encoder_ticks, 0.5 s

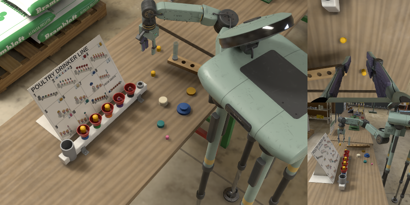R joints 48 101 -76 104 -75 100 -46, 697 51 111, -1 1 -100, 96 27 0, 43. Torso joints 590. Base. Camera -473 857 1528, 50 -35 -79, -58 -81 0
2589,3198,1178,3233,1192,3184,1523,43,590,0,0,2048

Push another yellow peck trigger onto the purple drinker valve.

2652,3157,1133,3144,1124,3169,1356,43,590,0,0,2048
